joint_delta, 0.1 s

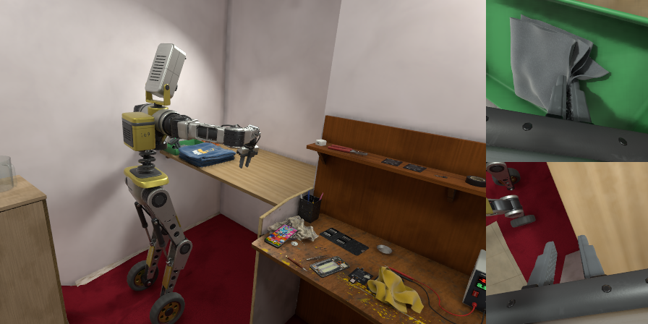R joints 95 75 -101 111 101 -74 -52, 394 -299 969, 2 26 -97, 100 -7 0, 30. L joints 7 28 30 93 28 -85 -109, 437 523 853, 46 11 -88, -88 -8 -47, 4. Torso joints 444. Base. Camera -599 -1417 1492, 63 71 -32, 76 -64 6

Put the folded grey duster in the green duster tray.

R500499500500500499501500 L500500498497497500500496 B500500500
